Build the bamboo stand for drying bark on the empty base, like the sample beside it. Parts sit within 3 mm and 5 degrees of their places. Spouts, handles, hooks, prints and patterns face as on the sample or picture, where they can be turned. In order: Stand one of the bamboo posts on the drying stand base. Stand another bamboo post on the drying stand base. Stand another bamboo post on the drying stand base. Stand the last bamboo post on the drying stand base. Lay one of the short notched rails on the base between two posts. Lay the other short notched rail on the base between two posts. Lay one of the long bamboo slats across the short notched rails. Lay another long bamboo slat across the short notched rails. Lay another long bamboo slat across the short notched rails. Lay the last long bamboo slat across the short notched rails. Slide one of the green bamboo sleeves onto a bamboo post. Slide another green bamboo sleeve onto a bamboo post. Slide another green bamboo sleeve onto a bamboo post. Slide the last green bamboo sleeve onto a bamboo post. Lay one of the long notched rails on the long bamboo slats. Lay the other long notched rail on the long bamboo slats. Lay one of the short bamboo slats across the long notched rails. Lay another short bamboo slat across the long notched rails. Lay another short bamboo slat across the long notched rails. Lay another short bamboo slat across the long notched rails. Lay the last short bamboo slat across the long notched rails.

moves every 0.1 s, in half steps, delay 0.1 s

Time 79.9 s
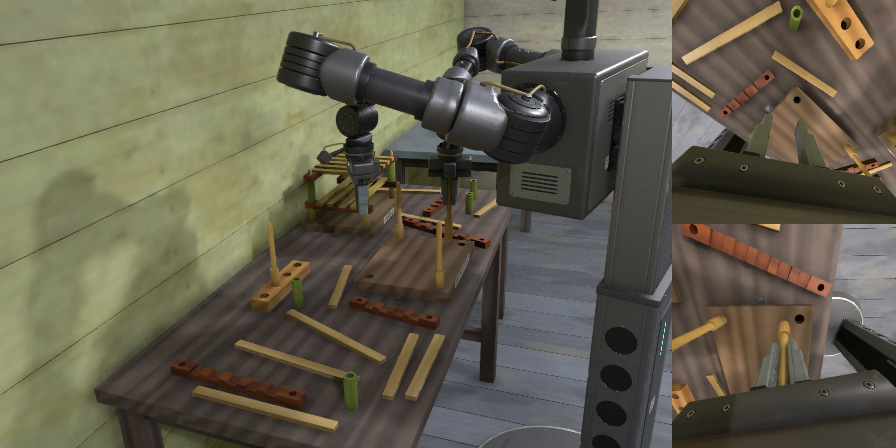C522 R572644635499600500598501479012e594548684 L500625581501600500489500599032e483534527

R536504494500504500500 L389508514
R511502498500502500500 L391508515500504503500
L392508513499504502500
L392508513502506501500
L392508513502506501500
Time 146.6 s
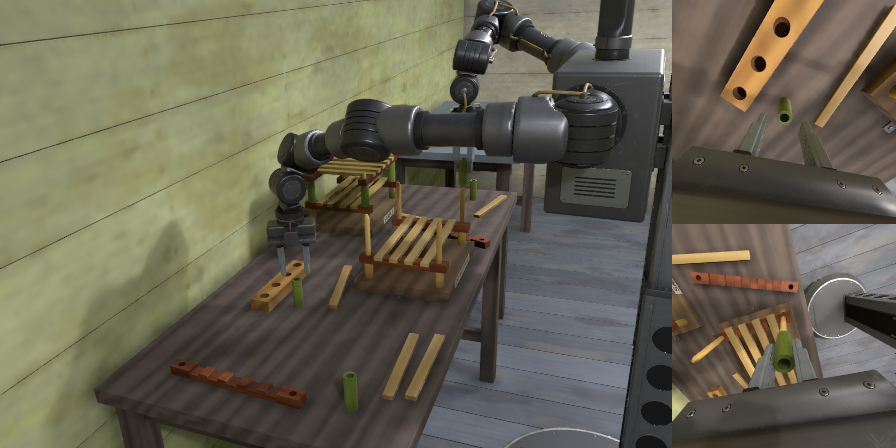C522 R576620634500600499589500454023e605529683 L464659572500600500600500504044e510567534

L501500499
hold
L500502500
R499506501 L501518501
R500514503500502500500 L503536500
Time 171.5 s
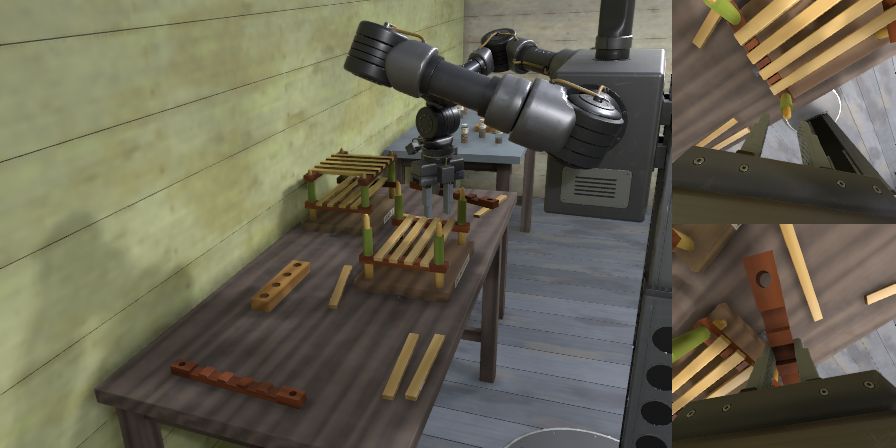C522 R568643666499600500579501561027e615548695 L548625573500600499591500542040e515529529

R557446453501534499500 L467490470500462500500e485496454
R559450446499534499500e519450496 L464500468500462500500
R557454441499536499500e510446490 L462506467500460500500
R552458438499534499500e499460487 L463508469499460501508
R541462435499534499500e485464481 L463512469499462501500
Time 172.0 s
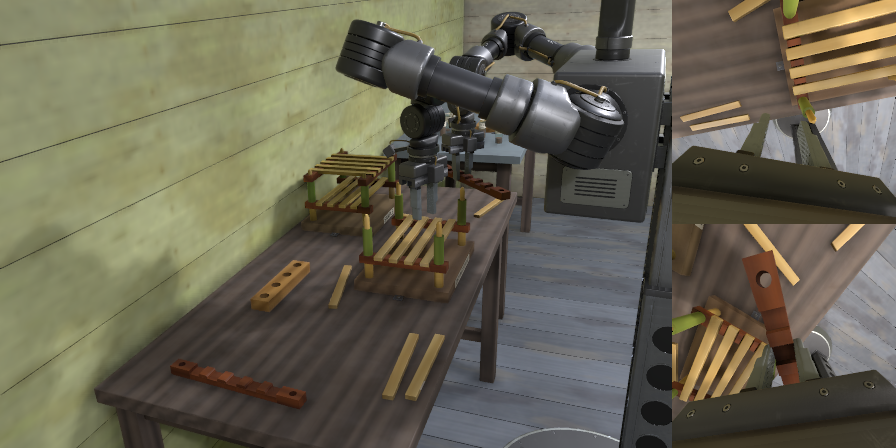C522 R582630652499600500595501533027e619537694 L539625564501600499570500572045e510530517

R528462433499536499500 L463514469500462500500
R510466431500536497500 L463516469500460500500
R493466428499536499500 L463516469500462500500
R477470426499536499500 L463516469501462501500
R463476428499534499500 L467516470500462500500
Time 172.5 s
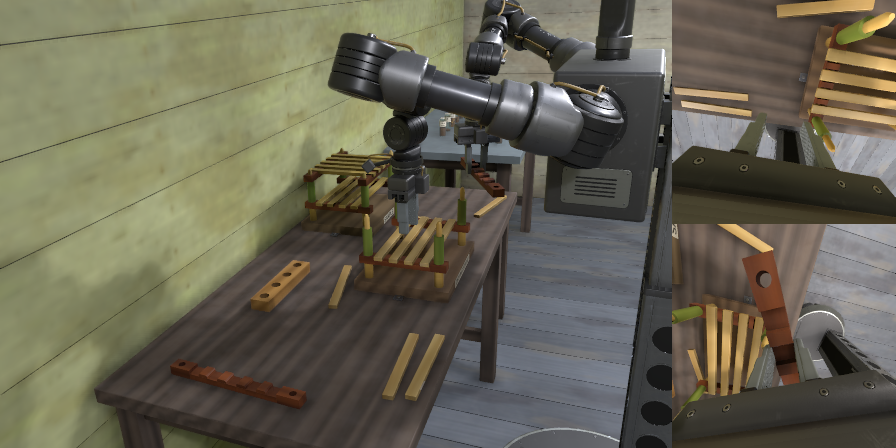C522 R584621634500600500600500500027e607527684 L529629556501600500540500592048e506535505

R449486425499534499500e430478434 L467516470500460500500
R441496424499534501500e429486429 L464516470499460501500
R442516434499532501500 L464516470499462501500
R452534449499530501500 L464516470500462500500
R471542472500526500500 L466516472500462500500
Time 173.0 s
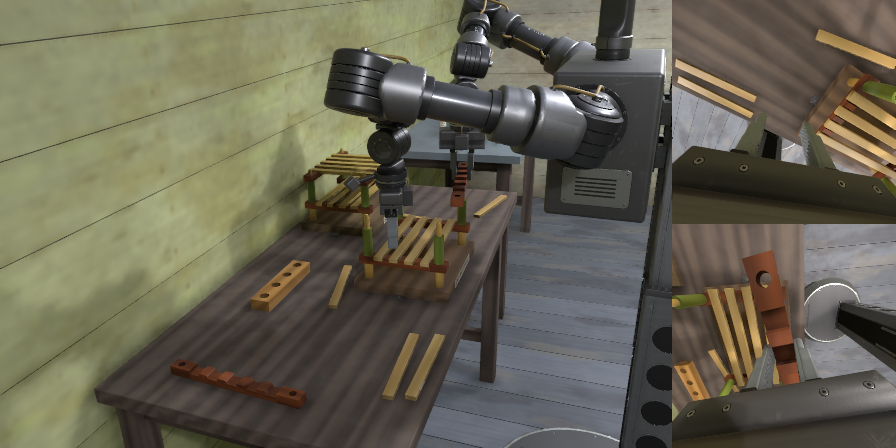C522 R570623615500600500595500469027e589527668 L519633548502600500504500600048e504539495

R486538488500520500500 L466516472500462500500
R496524498499510501500 L466516472500460503500e498510466
L466516472500460503500
L464516470500462500500
L466516469500462500500
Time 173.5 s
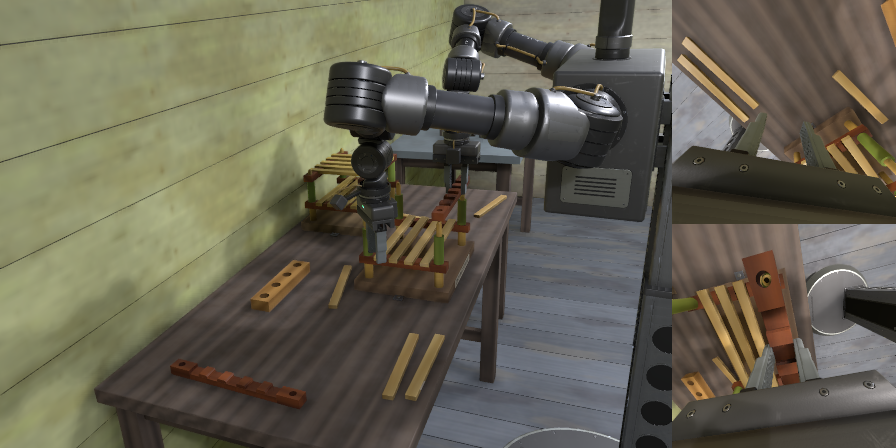C522 R568628614500600499592500461027e585532666 L510638540501600500468500595048e504543485

L466516469500462500500
L464516470500462500500
L464516470500462500500
L466516472499462501500
L466516472499460501500
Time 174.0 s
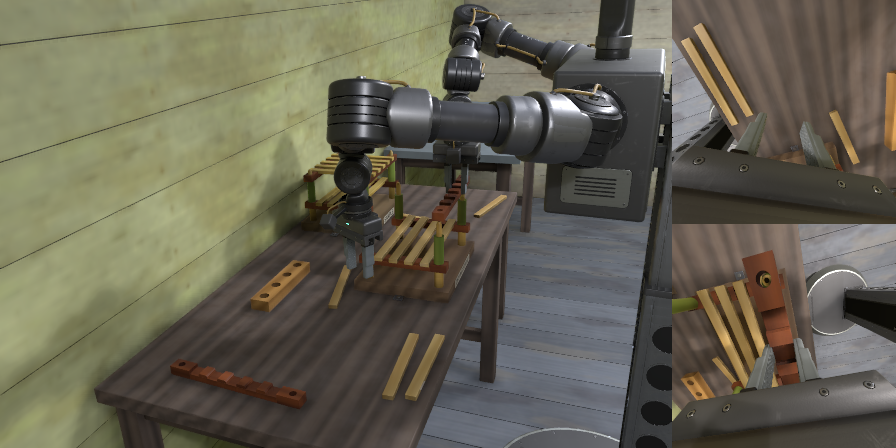C522 R568628614500600499592500461027e586531666 L500642532501600500437501577048e504548477

L466516472500460500500
L464516470500462500500e504508477
L466516469500462500500
L464516470499462501500
L466518472499462501500
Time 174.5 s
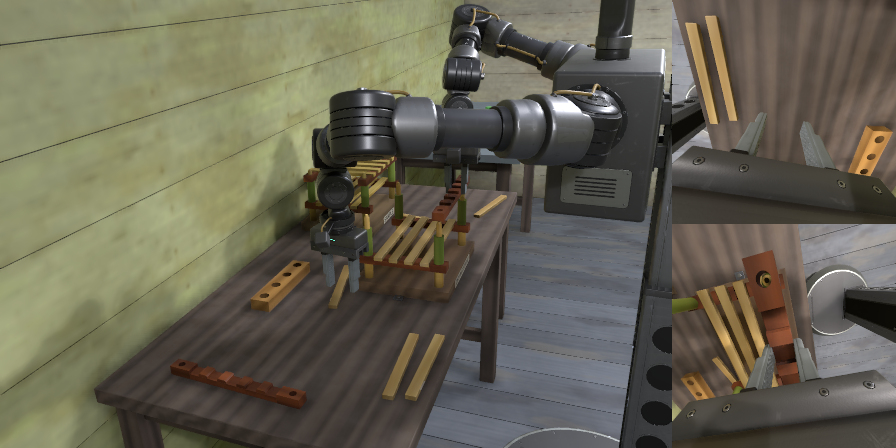C522 R568628614500600499592500461027e586531666 L491647524501600500413501549048e505551471

L466516472501462501500
L464516470501460501500
L466516469500462500500
L464516470500462500500
L464516470499460501500
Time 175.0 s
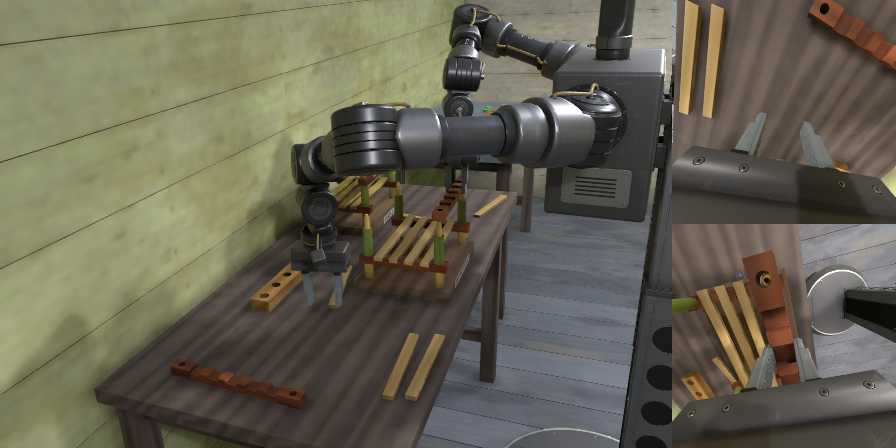C522 R568628614500600499592500461027e586531666 L481651516501600501401501516048e506556467

L464516470499460501500
L464516470500462500500
L464516470500462500500e500506497
L466516469500460500500
L466514472499462501500
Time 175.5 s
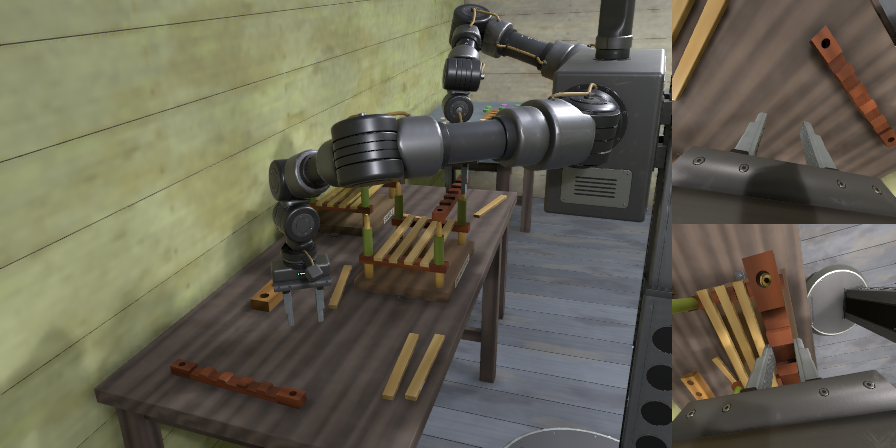C522 R568628614500600499592500461027e586531666 L472656508501600501402501479048e506559466

L466516472499462501500
L464516470500462500500
L464516470500462500500
L464516470500460500500
L464516470500460500500
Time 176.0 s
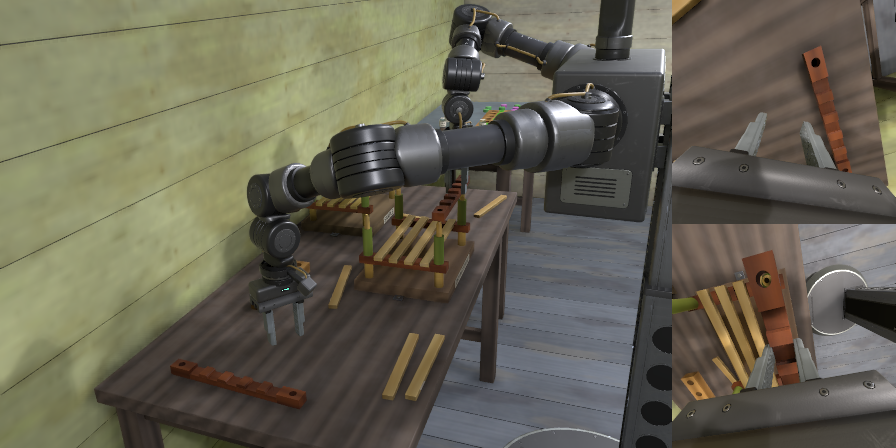C522 R568628614500600499592500461027e586531666 L462660500501600501416501445048e506564467

L464516470499462501500
L466516472499462501500
L467518470499462501500
L466516472501462501500
L467514470501464501500
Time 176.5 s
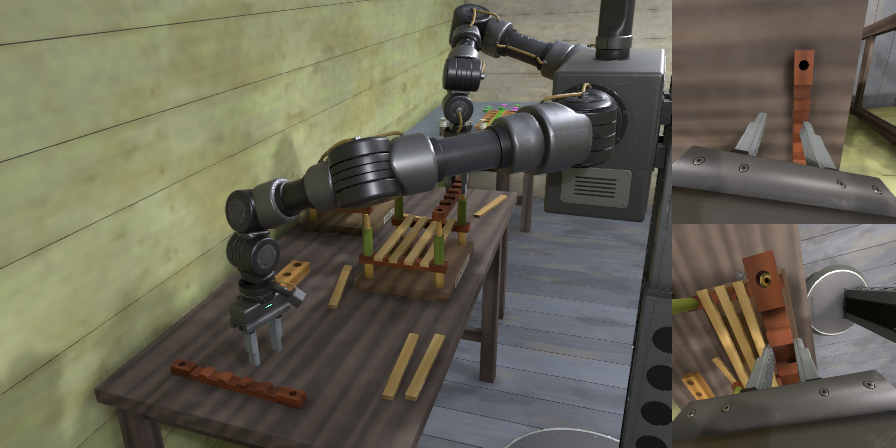C522 R568628614500600499592500461027e586531666 L453665492500600501441501419048e505570472

L471512475499470501500
L478510482499476501500
L489504491500488500500
hold
hold
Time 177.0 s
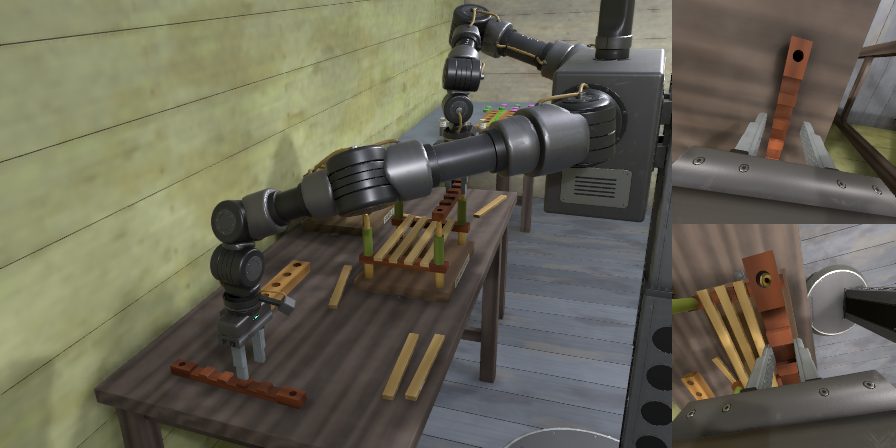C522 R568628614500600499592500461027e586531666 L448667488500600500456501410048e504573477

R501506499500502500500 L503518500499500501500
R500512500 L503536500
R499518501 L501550501
R499522501 L499550501
R500528500 L501538501
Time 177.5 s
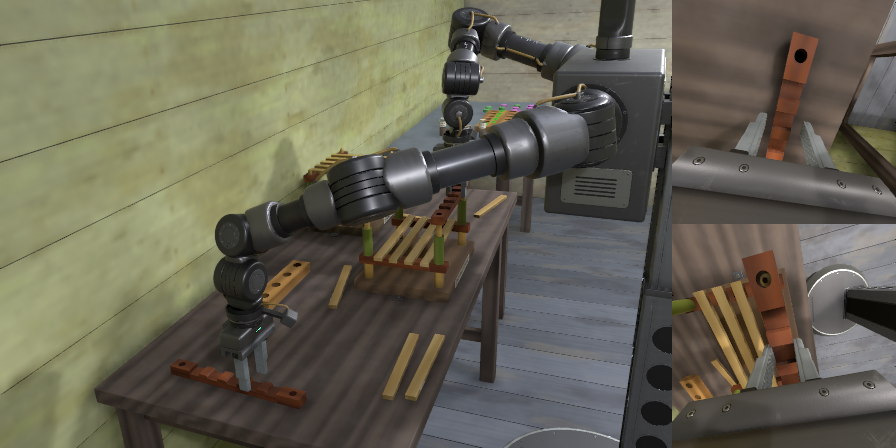C522 R568632614500600499592500460027e584535666 L448676488500600500456500410048e504580480

R501530499 L500522500
R503530500 L500510500
R503526500
R500518500
R500510500
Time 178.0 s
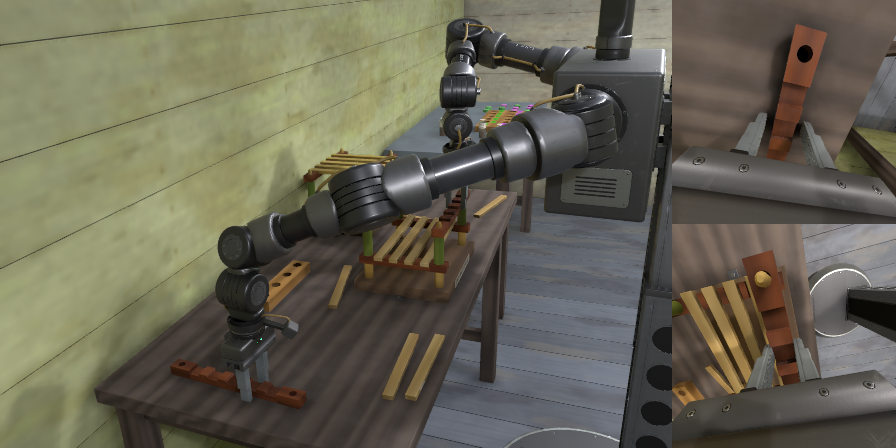C522 R568639614500600499592500460027e582541666 L448679489500600500456500410048e504583482

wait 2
R500504500
hold
R500506500500502500517 L500500500500500500460
L500500500500500500460
L500500500500500500460
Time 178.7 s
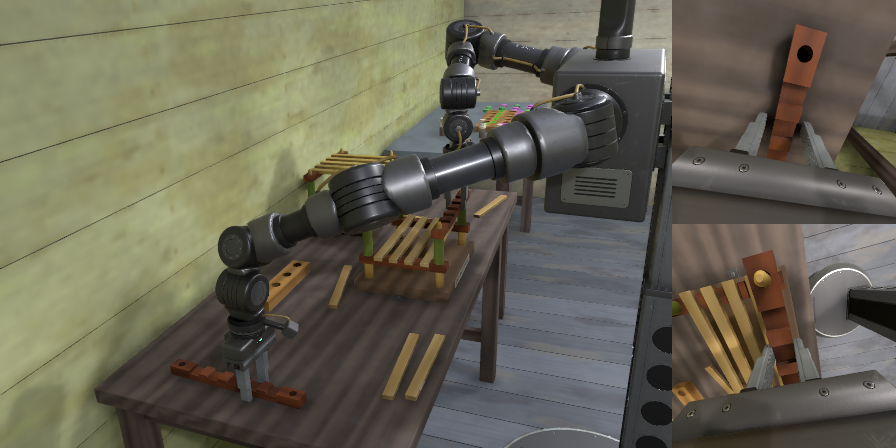C522 R568639614500600500592500460027e582541666 L449679488500600500456500410044e504583482

L500500500499500499463
hold
L501500501500500500500
hold
hold
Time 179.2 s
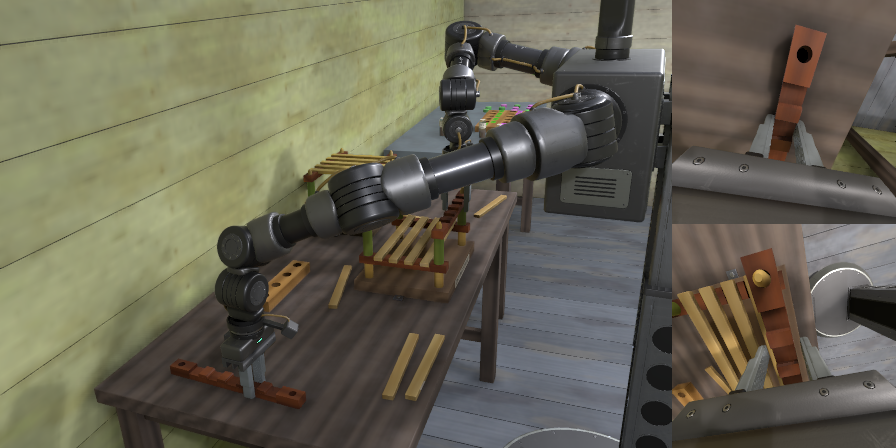C522 R568640614500600500591500460044e582542666 L448679488500600500456500410027e504583483

hold
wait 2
R500476500 L501480504500504500500
R500454503500498500500e516456499 L505460514500508500500
R495444513500490500500 L513448540500514500500e498448477
R489448526500480500497 L523446566500522500500
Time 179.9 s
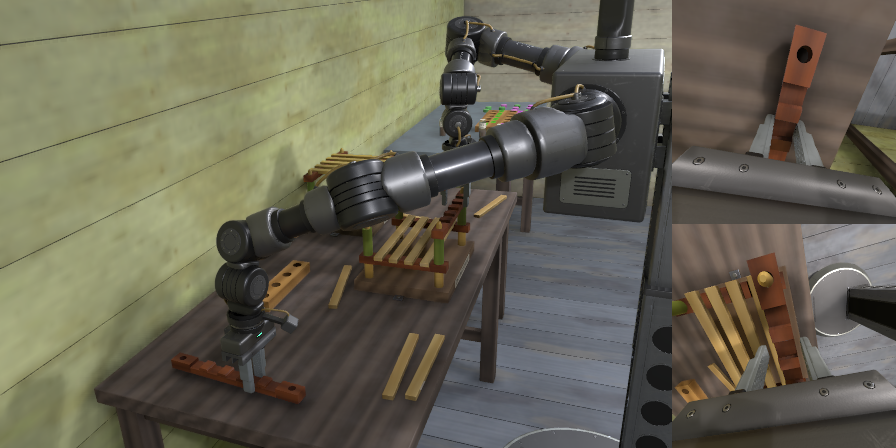C522 R567634615500600500592500461044e585535667 L449675491500600499453500412027e504577479

R474468554500472500500 L528446586500528500500
R463494578500468500500 L530452597500530500500
R460514589500464500500 L530456600500530500500
R463524586500464500500 L532456596500530500500
R467528585500462500500 L535454593501530499500e494464538
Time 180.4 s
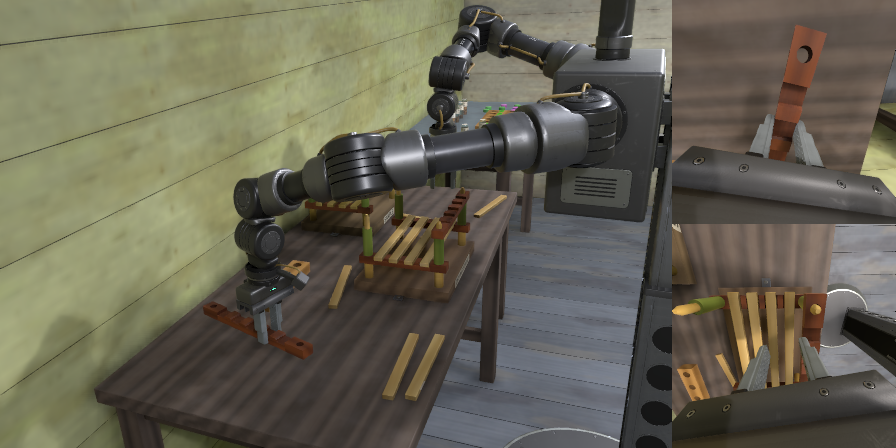C522 R559630632501600499599499488041e594535677 L457661515499600499431499427027e502567483

R471530587500462503500 L538454593501530499500e494464544
R478532588500462503500e525516526 L540456593500530500500e497468549
R483534590501462501500 L540456593500530500500
R487532589501462501500 L540454593501528499500
R494534588500462500500 L543456591501530499500e505458564
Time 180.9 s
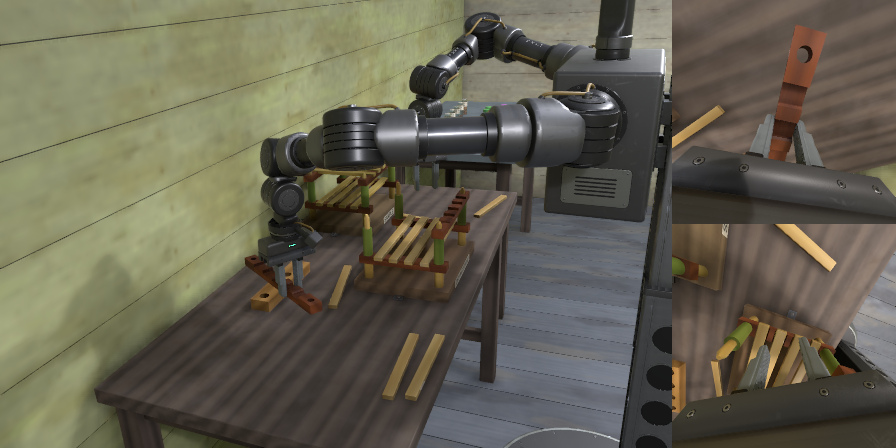C522 R553638656500600499597500523041e600540684 L467649540499600500414499449027e502558496

R499532591500462500500 L546454591500530500500e508452564
R505532591501464501500e529532528 L551454587500530500500e509458563
R511534591501464501500e533542532 L552452585500530500500
R515540590501462501500e529548528 L555454586500530500500
R515544587501462501500e527546524 L556454587501530499500e522458567
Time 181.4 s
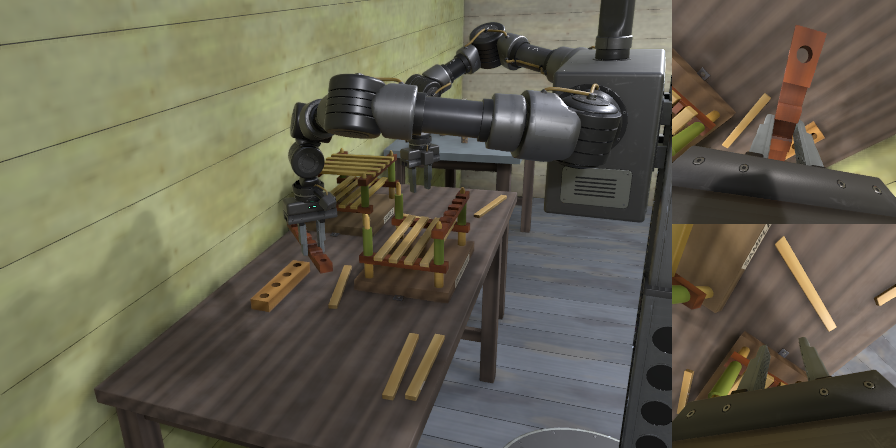C522 R554648680500600499584500554041e607549691 L480637563499600499403499475027e505547513

R517550583501462501500e521546519 L558454583501530499500e526454566
R516562567500462500500e511548512 L561454580500530500500e527462565
R512570551500466500500e505556506 L561456580500530500500e530468565
R506568527501478501500e499554501 L564460580500530500500e534472566
R501556507 L565464579500530500500e537476566
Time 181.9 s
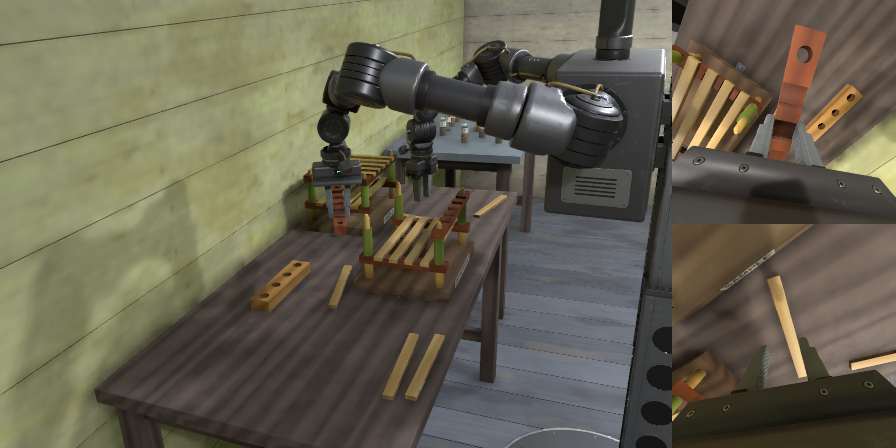C522 R558664698501600499562500578041e609563693 L496625586500600499400500503027e512537531

R499532499 L569468580501530499500e540482569
R501510499 L571478579501530499500e543488569
L565498573501528499500e541498565
R501500499500498500500 L557518564500526500500e539508559
L539538542501520501500
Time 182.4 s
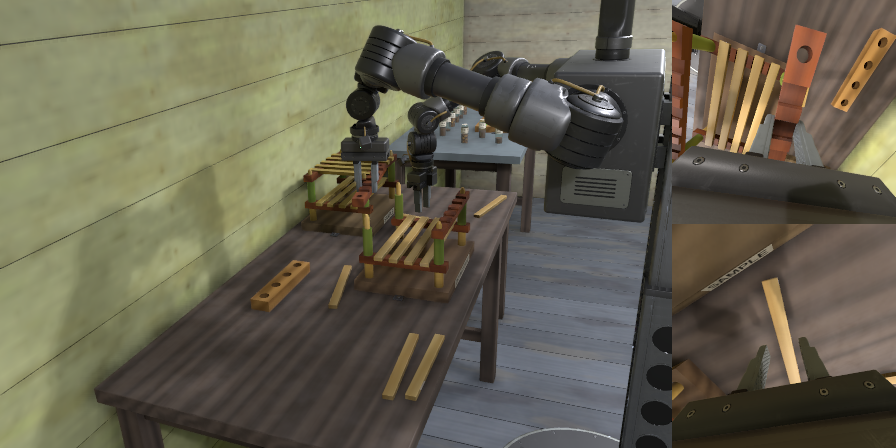C522 R558670698500600500561500579041e609566693 L514621606500600500405500530027e524535549

R499498499500500500500 L520546522501516501500
R499498499 L507532507501510499500
hold
hold
hold
